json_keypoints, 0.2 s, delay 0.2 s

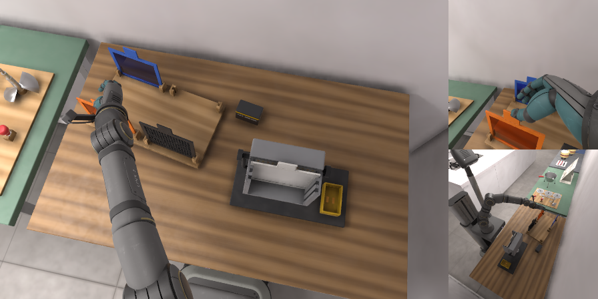R 548 378 200, 19 67 -72, 98 -18 9, 23, tips 12 22 105, 18 57 106, 3 58 106. Base. Camera 207 1 923, 35 7 -94, 20 -98 0
{"arm": {"points": [524.9, 298.4, 286.5, 526.6, 382.1, 198.0, 568.6, 374.4, 201.9], "thumb": [12.4, 21.7, 104.9], "index": [18.1, 56.9, 105.9], "middle": [3.3, 57.5, 105.5]}, "base": [0.0, 0.0, 0.000]}

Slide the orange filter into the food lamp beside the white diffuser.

{"arm": {"points": [524.8, 305.4, 253.9, 528.7, 388.8, 165.6, 566.3, 381.9, 169.0], "thumb": [12.4, 23.7, 104.9], "index": [18.1, 54.9, 105.9], "middle": [3.3, 54.5, 105.5]}}
